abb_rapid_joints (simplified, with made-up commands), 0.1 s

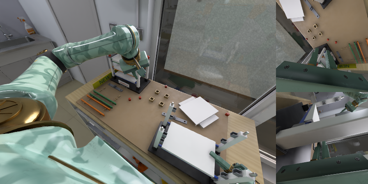R joints 37 52 -83 80 -7 62 -72, 396 -165 108, 27 96 1, 0 -1 100, 4. L joints 77 62 -61 126 109 -115 -38, 445 273 344, 42 0 -91, -64 71 -30, 24. Torso joints 451. Base. Head 34 45. Camera 100 46 641, 58 40 -71, 57 -82 0
T_ROB_R: MoveAbsJ [37.0,52.5,-82.9,80.2,-6.7,62.2,-72.5], v10, fine, tool0;
T_ROB_R: g_MoveTo 3.6;
T_ROB_L: MoveAbsJ [77.0,61.9,-61.0,126.1,109.0,-115.4,-38.4], v10, fine, tool0;
T_ROB_L: g_MoveTo 24.0;
Set_torso [451.2];
Set_base [0.0,0.0,0.0];
Set_head [34.4,45.0];

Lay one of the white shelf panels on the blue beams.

T_ROB_R: MoveAbsJ [36.6,51.9,-82.7,79.4,-6.8,62.9,-72.9], v40, fine, tool0;
T_ROB_R: g_MoveTo 0.0;
Set_base [0.0,-0.1,0.0];
